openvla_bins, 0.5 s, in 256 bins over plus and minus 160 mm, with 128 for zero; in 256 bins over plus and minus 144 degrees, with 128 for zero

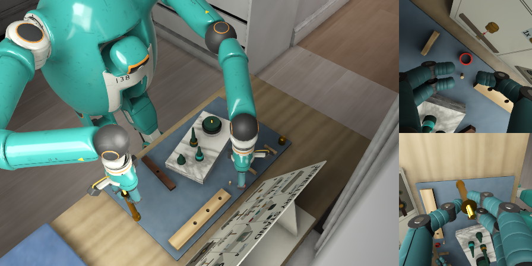R -183 158 894, -3 60 80, -72 -57 39, 1, tips 0 -11 144, 12 10 147, -12 4 145. L 128 134 1070, 6 64 77, -12 77 -63, 27, tips 0 22 129, 12 -21 131, -12 -22 131. Base. Camera 980, -2 -63 -77

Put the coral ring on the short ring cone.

128 128 128 128 128 128 0 128 128 128 128 128 128 128 129 129 129 135 136 128 128 128 54 128 128 128 128 128 128 128 128 128 128 128 128
